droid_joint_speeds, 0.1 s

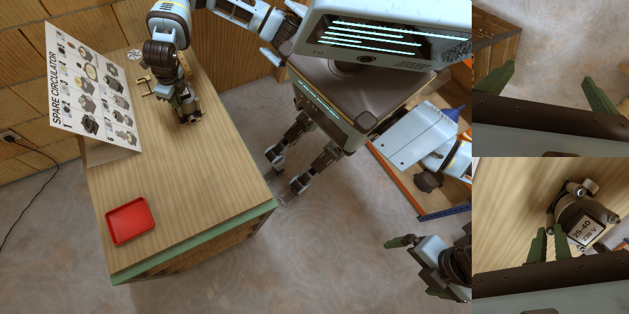R joints 146 55 -113 104 -73 89 98, 490 -315 146, -1 0 -100, -81 -59 1, 14. L joints 59 114 -13 121 119 -98 24, 307 463 232, 0 0 -100, 0 100 0, 110. Torso joints 408. Base. Camera 646 215 838, -26 -32 -91, -81 59 3

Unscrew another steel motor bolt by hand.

[0.03, -0.04, -0.05, 0.01, 0.03, -0.06, 2.20, 0.88, -0.02, 0.00, 0.02, 0.00, 0.00, 0.00, 0.00, 0.00, -0.001, 0.000, 0.000, 0.00]
